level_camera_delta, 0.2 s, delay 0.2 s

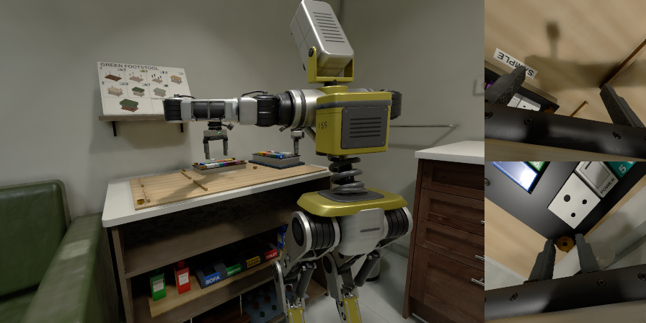R 313 182 1273, 0 100 0, 8 0 100, 30. L -129 149 1030, 0 100 0, -63 0 -78, 110. Base. Camera 1075, -1 18 98, 100 4 0

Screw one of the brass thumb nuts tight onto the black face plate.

R500500500500392500500 B500500500
